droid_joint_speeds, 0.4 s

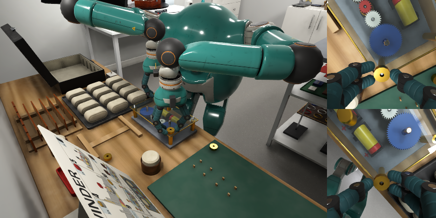R joints 130 58 -83 135 104 -79 161, 331 -73 878, 0 0 -100, 54 -84 0, 22, tips 0 -21 146, 12 17 146, -12 18 147. L joints 117 51 -73 100 -83 93 -161, 499 66 877, 0 1 -100, -56 83 1, 21, tips 0 21 146, 12 -18 146, -12 -17 146. Torso joints 360. Base. Camera 953 273 1291, -73 -37 -57, -45 89 -1

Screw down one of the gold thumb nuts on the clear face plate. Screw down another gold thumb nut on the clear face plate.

[-0.08, -0.02, 0.12, -0.01, 0.00, -0.09, -1.57, 0.79, 0.000, 0.000, 0.000, 0.000, 0.005, 0.003, 0.000, 0.003, 0.000, 0.07, 0.03, -0.07, -0.01, 0.06, -0.05, 1.58, 0.79, 0.000, 0.000, -0.002, 0.000, -0.003, 0.000, 0.000, -0.008, 0.000, 0.001, 0.000, 0.000, 0.000]
